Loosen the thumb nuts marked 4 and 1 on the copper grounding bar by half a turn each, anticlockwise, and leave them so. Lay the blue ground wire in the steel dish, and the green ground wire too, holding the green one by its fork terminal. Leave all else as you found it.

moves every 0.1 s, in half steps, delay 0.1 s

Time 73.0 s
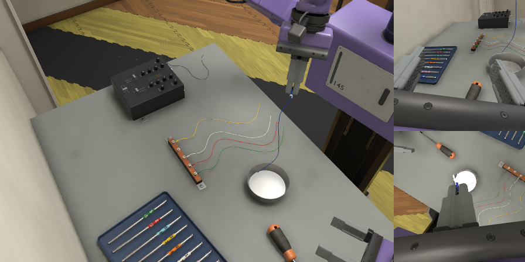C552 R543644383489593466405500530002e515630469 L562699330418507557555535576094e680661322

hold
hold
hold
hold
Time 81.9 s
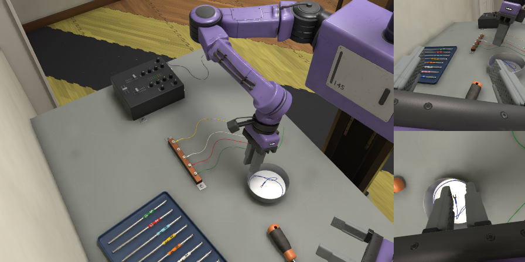C552 R527727391481594473457517589020e499673481 L562699330418507557555535576094e680661322

R380528533514490515500
R391538531514490515500
R414544523512492512500
R437548513508494510500
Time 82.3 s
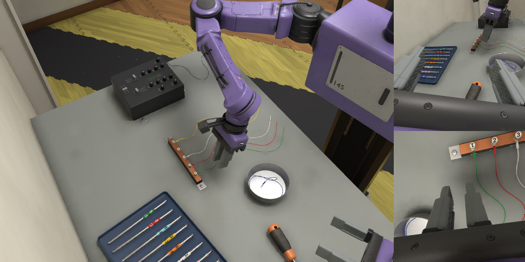C552 R505732397474594479450505586020e500672490 L562699330418507557555535576094e680661322

R461548501e500522498
R476548496
R485542493
R489536494
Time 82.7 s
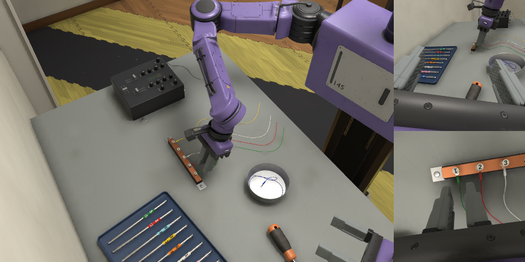C552 R496740398471594482447500585020e500675490 L562699330418507557555535576094e680661322

R492522497
hold
hold
hold
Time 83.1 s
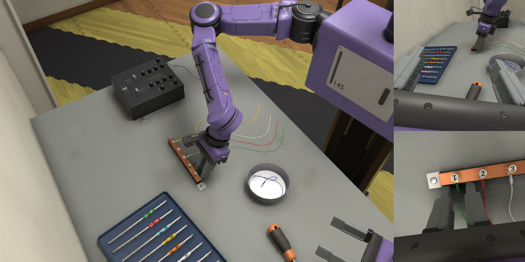C552 R495745398471594482447500585020e500677489 L562699330418507557555535576094e680661322

hold
R500500500
hold
hold
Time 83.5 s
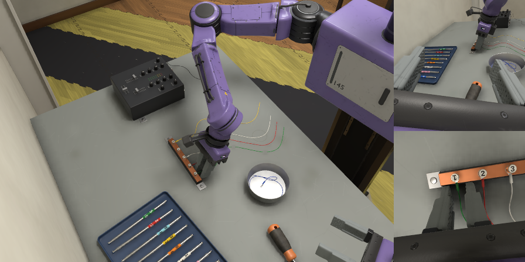C552 R495745398471594482447500585020e500677489 L562699330418507557555535576094e680661322

hold
hold
hold
hold
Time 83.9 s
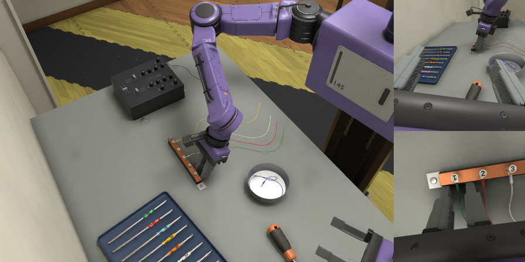C552 R495745398471594482447500585020e500677489 L562699330418507557555535576094e680661322

hold
hold
hold
hold
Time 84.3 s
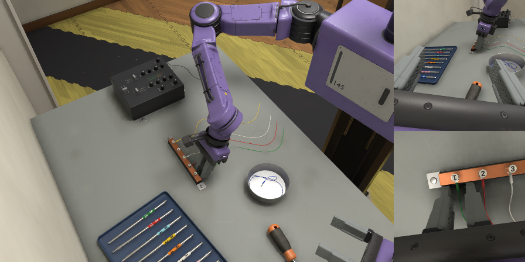C552 R495745398471594482447500585020e500677489 L562699330418507557555535576094e680661322

hold
hold
hold
hold
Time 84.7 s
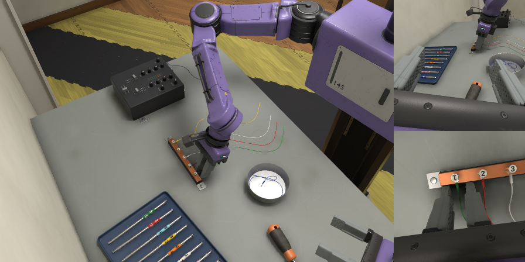C552 R495745398471594482447500585020e500677489 L562699330418507557555535576094e680661322

hold
hold
hold
hold
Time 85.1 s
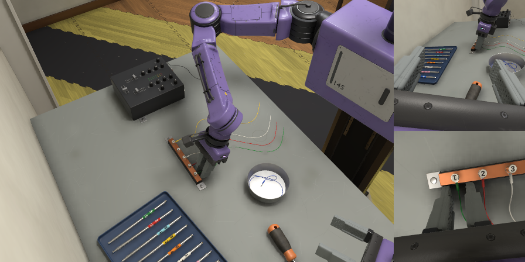C552 R495745398471594482447500585020e500677489 L562699330418507557555535576094e680661322

hold
hold
hold
hold
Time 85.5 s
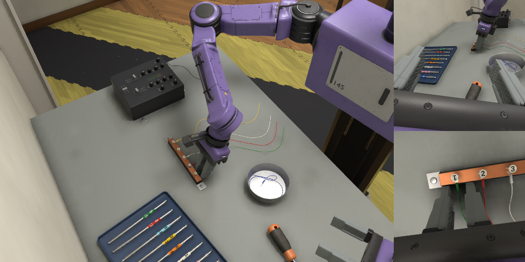C552 R495745398471594482447500585020e500677489 L562699330418507557555535576094e680661322

hold
hold
hold
hold
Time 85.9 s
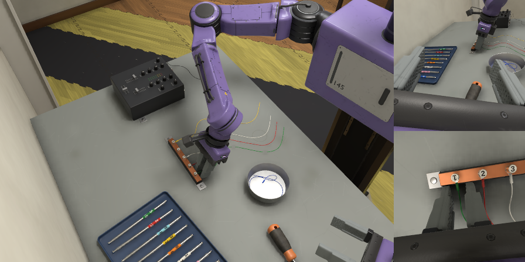C552 R495745398471594482447500585020e500677489 L562699330418507557555535576094e680661322

hold
hold
hold
hold
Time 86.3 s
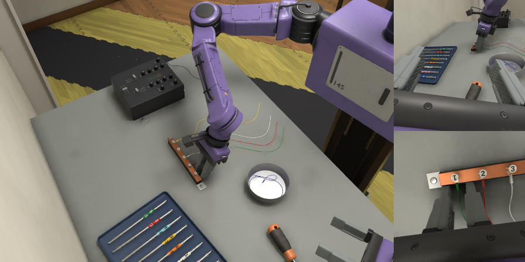C552 R495745398471594482447500585020e500677489 L562699330418507557555535576094e680661322

hold
hold
hold
hold
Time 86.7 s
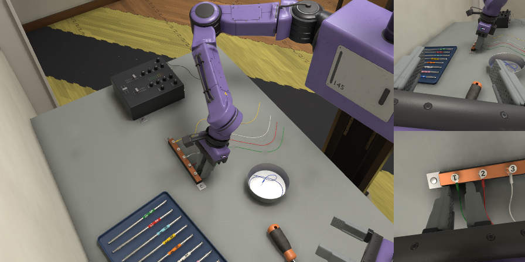C552 R495745398471594482447500585020e500677489 L562699330418507557555535576094e680661322

hold
hold
hold
hold
